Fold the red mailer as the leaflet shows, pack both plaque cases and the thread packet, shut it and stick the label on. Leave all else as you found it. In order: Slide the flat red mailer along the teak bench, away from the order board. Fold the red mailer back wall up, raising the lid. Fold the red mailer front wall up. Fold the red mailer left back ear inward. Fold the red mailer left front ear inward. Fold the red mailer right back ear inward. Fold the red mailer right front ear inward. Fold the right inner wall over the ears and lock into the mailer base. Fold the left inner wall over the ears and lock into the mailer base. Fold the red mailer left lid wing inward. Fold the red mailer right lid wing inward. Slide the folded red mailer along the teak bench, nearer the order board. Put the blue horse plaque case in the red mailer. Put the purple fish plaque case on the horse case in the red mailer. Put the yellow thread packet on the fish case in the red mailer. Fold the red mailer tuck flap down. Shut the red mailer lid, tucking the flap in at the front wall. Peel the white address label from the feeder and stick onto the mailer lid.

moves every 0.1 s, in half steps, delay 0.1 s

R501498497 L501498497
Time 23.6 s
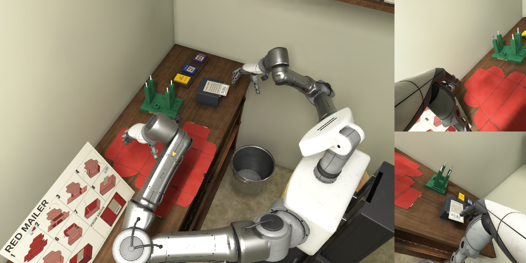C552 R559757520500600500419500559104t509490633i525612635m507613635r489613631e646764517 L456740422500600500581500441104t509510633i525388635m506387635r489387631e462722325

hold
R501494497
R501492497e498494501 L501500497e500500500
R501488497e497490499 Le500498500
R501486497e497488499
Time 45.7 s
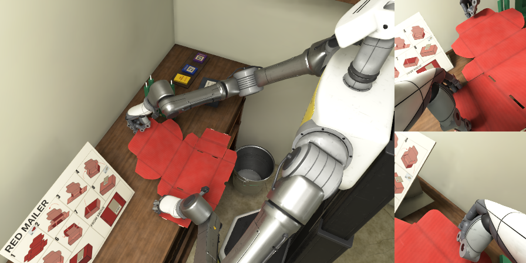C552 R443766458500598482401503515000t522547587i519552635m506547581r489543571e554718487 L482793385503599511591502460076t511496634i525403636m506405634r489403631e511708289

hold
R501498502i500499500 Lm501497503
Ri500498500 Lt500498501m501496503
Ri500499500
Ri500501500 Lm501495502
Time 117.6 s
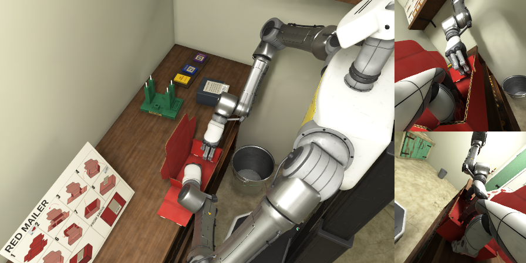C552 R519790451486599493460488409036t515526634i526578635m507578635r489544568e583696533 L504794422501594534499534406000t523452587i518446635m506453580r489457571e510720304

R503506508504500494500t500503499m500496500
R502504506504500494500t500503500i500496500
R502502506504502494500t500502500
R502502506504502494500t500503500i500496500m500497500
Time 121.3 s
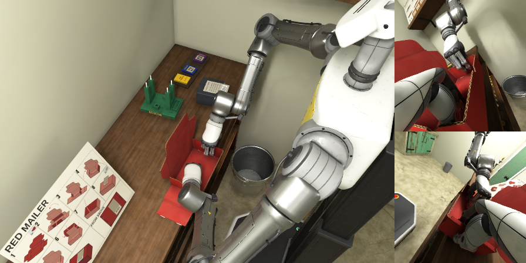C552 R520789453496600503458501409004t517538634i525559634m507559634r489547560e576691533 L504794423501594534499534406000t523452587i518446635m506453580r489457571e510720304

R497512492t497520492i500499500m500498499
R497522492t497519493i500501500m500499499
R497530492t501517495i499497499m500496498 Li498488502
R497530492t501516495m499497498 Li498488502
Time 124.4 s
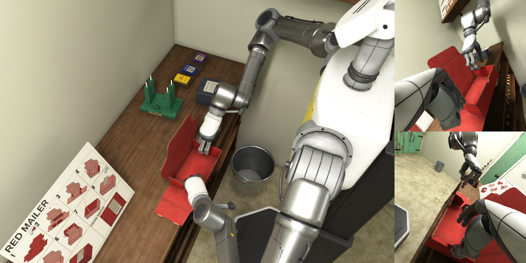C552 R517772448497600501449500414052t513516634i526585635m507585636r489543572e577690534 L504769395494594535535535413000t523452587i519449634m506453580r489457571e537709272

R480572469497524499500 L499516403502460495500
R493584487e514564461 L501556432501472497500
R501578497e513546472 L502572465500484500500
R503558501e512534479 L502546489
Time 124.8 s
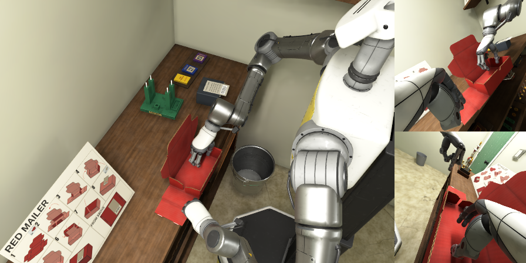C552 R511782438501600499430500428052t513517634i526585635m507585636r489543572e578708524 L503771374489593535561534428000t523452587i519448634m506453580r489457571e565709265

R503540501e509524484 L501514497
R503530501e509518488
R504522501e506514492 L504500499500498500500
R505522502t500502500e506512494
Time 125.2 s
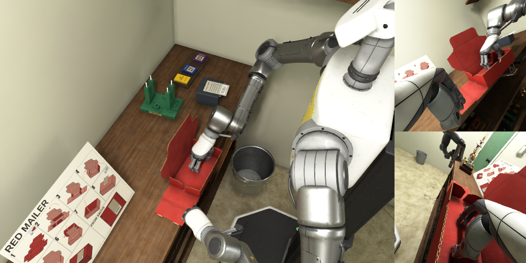C552 R510793438500600499430499428053t513515634i526585635m507584635r489543572e580712520 L503779371487593534564535431000t523452587i519448634m506453580r489457571e570713268

Re508512493
R505522502498502501500
Rt501503500
R506522504t501504500
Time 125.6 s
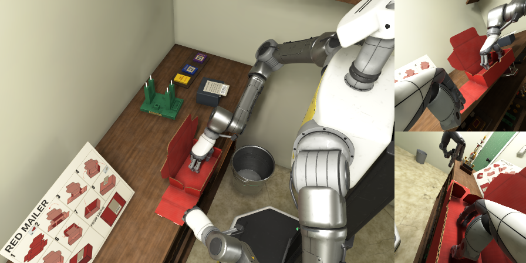C552 R510793438500600500430500429053t513515634i526584635m507584635r489543572e580713520 L503779371487593535565535432000t523452587i519448634m506453580r489457571e570713268

Rm500502501
Rt501505501
L501498502
Rt501505500i499500501
Rt501505500 L501498502
Rt501506500
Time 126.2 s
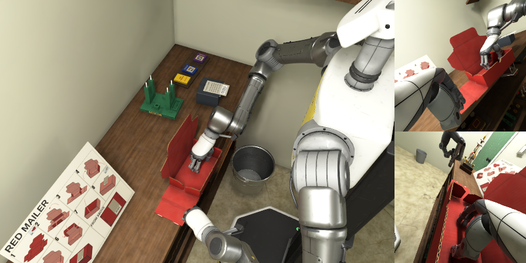C552 R510793438500600500430500429053t513515634i526585635m507584635r489543572e579712520 L503779371487593534565535432000t523452587i519448634m506453580r489457571e570713268

hold
hold
Lt500499506i499493502m500500503
Rt501507500 Lt497504524i500476505m499498518
Lt492525543i500456503m499478543
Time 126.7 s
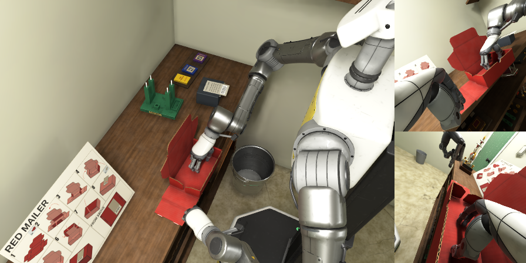C552 R511793438500600500430499429053t513516634i526585636m507584635r489543572e580712520 L503779371487593534565535432000t522452590i518444636m506453582r489457571e570713268

Ri499499500 Lt488550540i505456500m500454548
Rm500502501 Lt489552522i507464496m501444535
Rt501508499m500502500 Lt494533504i504482497m501458513
Lt498514498i504487497m501476502
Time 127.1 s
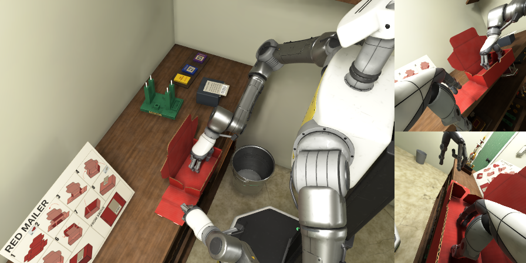C552 R511793438500600500430499429053t513516634i526585636m507585635r489543572e580712520 L503779371487593534565535432087t510502635i523396637m506403636r489457571e570713268

hold
Ri499499500
Rt501509500 Le507504502
Le520512510
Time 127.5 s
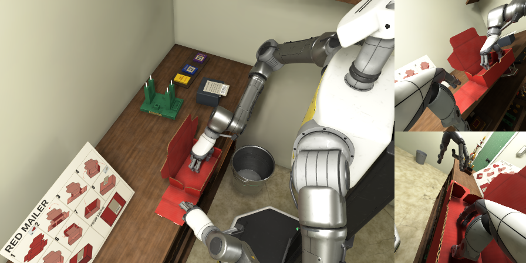C552 R511793438499600499430499428053t513516634i526585636m507585635r489543572e580713520 L503779371487593534565535432104t509509633i526389635m507388636r489457571e570713268

Ri499498500m500501501 Le533518514
Le536520517
Rt502510500 Le537520521
Le540522524
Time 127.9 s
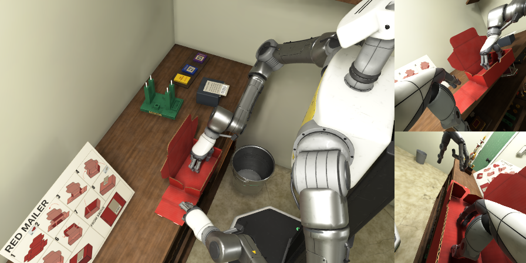C552 R511793438500600500430499428053t513516634i526585636m507585635r489543572e580713520 L503779371487593535565535432104t509510633i526389635m507388636r489457571e576716271

Le542524528
Le537522525
Rm500500501
Ri499497499
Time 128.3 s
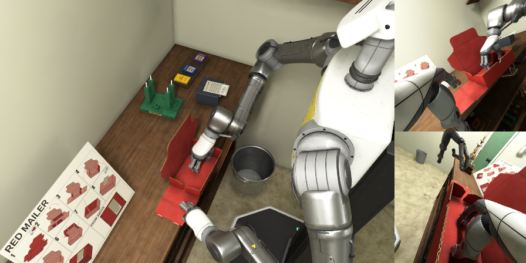C552 R511793438500600500430500429053t513516634i525585636m507585635r489543572e580713520 L503779371487593535565535432104t509510633i526389635m507388636r489457571e584721276

hold
Rt502510499
Ri501501500 Lt500497501
Ri501502501 L507524495507506508500t501494500i500503500m500504499
L514558486515512518500t501490500i500507500m500507499
Rm500499501 L517576481521514524500t502490500i500509500m500510500
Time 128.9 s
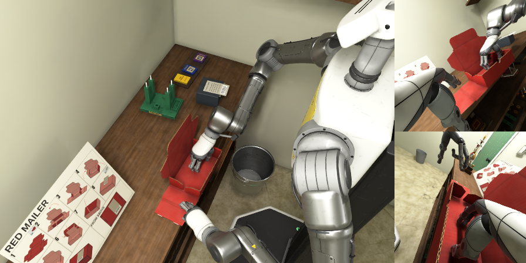C552 R511793438499600500430500429052t513516634i525584635m507586635r489543572e580713520 L504781371485592537562537431102t509507634i526390636m507389636r489457571e585720276

Rt502511499 L518580479524514525500t502490500i500507499m500510500
Ri500501500 L518582479524516525500t501494500i500506499m500511500
Rm499498500 L518580479522516526500t501495500i500508500m500510500
L511574483522516526500t501495500i500504500m500505500
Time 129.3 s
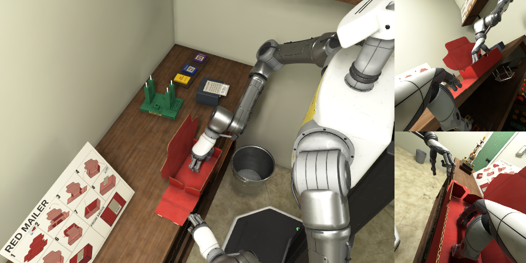C552 R511793438499600500430499429052t513517634i525584635m507586635r489543572e580713520 L507798367474580554546559434078t511495634i526401636m507401635r489457571e578720274

L505566490524516525500i500505500m500503500
Rt502511500 L496554495524518525500t500495500i500502500m500502500
Rm500498501 L490546501524518525500t500500501i500499500m500501500
L479536512521516524500i500501500m500501500
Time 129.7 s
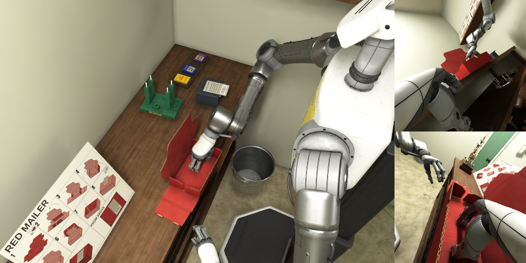C552 R511793438499600500430500429052t513517634i525584635m507585635r489543572e580713520 L509810365467565568527576440067t512490634i526406635m507407635r489457571e566729284

Ri501502501m500498501 L469530521518514521500t500501500
L467518527511510513500
L471504525504504505500i500501500
L478500521
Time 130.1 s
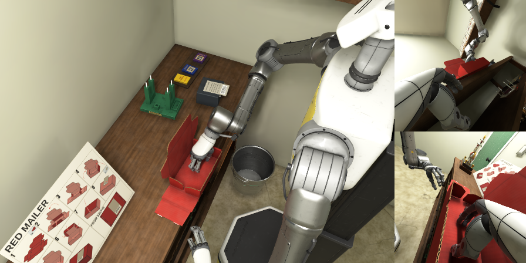C552 R511793438500600500430500429052t513516634i526584636m507585635r489543572e580713520 L503817368465547581505588452066t512490634i526408635m507408635r489457571e554740302

Rt502512499i500503500m500498500 L480498516
L487498511
hold
hold
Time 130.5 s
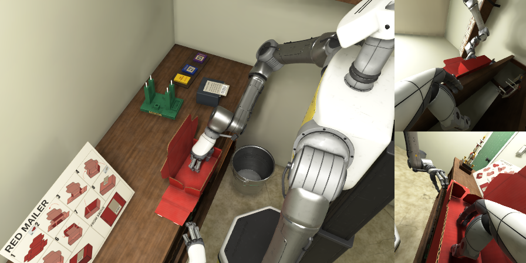C552 R511793438499600500430499429052t513517634i526584636m507585636r489543572e580713520 L499817372465546582505588452066t512490634i526408635m507408635r489457571e551741304

Rt502511498
hold
Rm500497500 L499480498
Rt502511499i500503500 L497454499
L494440496498502501500
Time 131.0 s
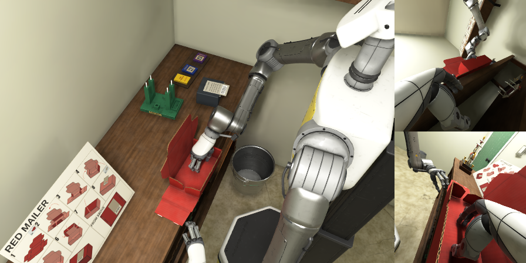C552 R511793438499600499430499429051t513517634i526584635m507585635r489543572e580713520 L499815372465547581505588452066t512490634i526408635m507408635r489457571e552740302

L492434494494508500500
L488434496487516500500e475442428
Rt502510500 L482432498480524503500
L480432505472528506500m499498500
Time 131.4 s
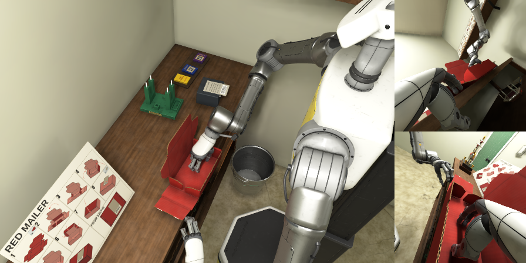C552 R511793438499600500430499429051t513518634i525585635m507585635r489543572e580713520 L497802371470552580502584446065t512490634i526408635m507410635r489457571e551730287

L483432512469528507500
L486434520469526507500m499497501
Ri501503500 L487436528467526508500
L487440536465524510500m500497500
